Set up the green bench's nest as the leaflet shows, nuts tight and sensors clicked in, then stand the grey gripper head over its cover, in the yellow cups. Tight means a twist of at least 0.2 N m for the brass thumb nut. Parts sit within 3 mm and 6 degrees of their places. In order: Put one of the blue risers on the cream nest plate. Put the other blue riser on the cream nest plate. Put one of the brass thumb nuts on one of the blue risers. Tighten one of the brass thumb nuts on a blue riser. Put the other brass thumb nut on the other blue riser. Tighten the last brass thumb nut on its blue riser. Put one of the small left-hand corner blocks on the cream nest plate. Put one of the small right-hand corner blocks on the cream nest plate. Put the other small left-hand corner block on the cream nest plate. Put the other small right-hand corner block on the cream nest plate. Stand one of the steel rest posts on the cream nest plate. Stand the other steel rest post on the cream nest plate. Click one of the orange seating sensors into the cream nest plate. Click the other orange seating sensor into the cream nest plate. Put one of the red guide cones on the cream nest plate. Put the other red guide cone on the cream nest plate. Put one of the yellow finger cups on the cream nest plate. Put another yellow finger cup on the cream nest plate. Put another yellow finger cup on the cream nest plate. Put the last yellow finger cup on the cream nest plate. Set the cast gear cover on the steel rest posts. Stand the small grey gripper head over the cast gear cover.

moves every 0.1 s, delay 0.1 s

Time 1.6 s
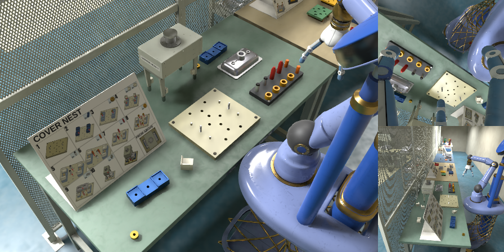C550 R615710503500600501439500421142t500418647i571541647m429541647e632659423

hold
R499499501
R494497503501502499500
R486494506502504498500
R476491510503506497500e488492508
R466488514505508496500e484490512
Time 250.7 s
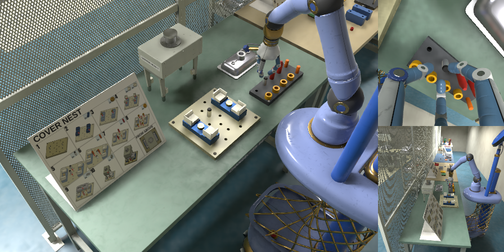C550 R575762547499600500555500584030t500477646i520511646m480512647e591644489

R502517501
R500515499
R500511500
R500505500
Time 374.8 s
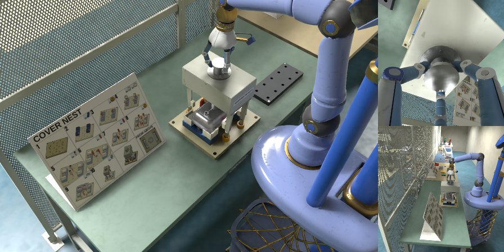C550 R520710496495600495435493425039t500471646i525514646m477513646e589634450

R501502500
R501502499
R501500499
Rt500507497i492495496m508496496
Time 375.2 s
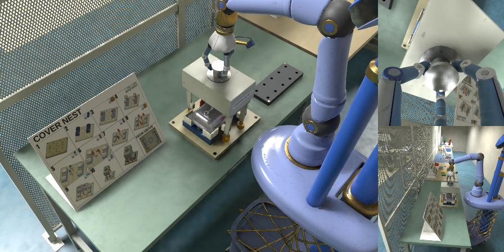C550 R520713496495600495435493425040t500471646i525514646m476513646e588634451

hold
R501496500i491494496m509496496
Rt500509497i489493495m511495495
Rt500510496i487492494m513493494
R501500500t500508498i490494496m510495496
Rt500502499i497498499m503498499
Rt500499500i501500500m499500500
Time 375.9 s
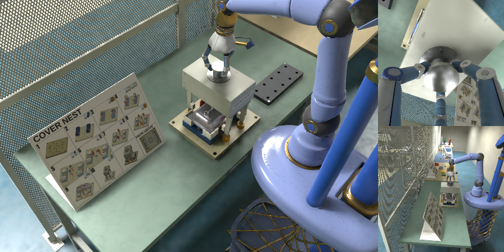C550 R520714496495600495435493425038t500473645i524514646m477513645e588634451

Rt500498500i502501500m499501500
Rt500497500i502501500m498501500
Rt500497500i502501500m498501500
Rt500494500i505503500m494503500
Rt500489500i510505500m487507500
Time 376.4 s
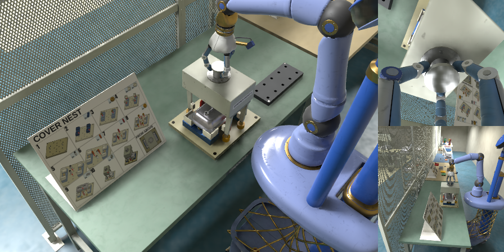C550 R521714496495600495435493425045t500469646i527516646m474514646e588634451

Rt500489501i510505501m488507501
Rm492505501
Ri504502500
hold
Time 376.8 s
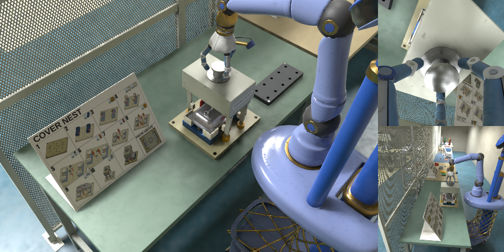C550 R521714496495600495435493425067t500458646i535520647m463520646e588634451

R500498500t500499500
R500493500
R500486500
R500479500
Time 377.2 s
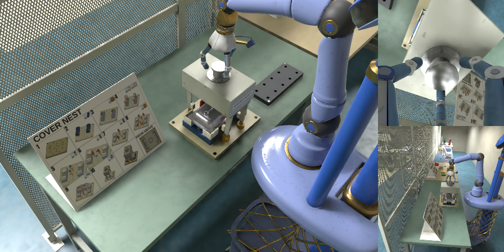C550 R521712496495600495435493425071t500456646i538522646m462522647e588634451

R503474498
R519471487
R535473475
R540480471
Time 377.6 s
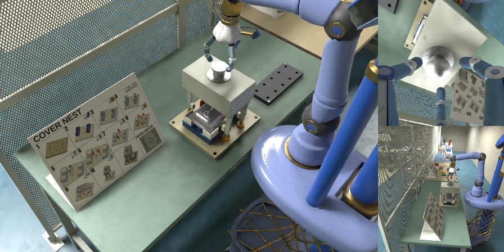C550 R525701493494600496435493425072t500456646i538522646m462522647e592634447

R534489476
R519496487
hold
hold
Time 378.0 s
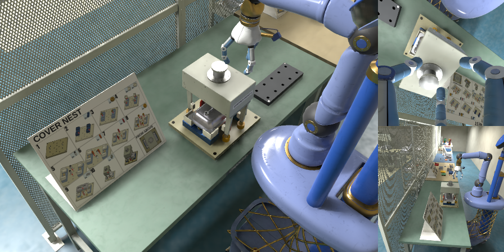C550 R537697485494600496435493425072t500456646i538522646m462522647e603634434

hold
hold
hold
R499500501
hold
